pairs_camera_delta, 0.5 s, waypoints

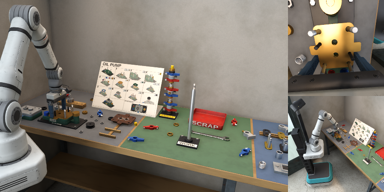R -477 88 1448, -3 93 35, -33 32 -89, 95. Base. Camera 1459, 3 -94 -35

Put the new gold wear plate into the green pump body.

position x=+1 y=+1 z=+1 grip=+15
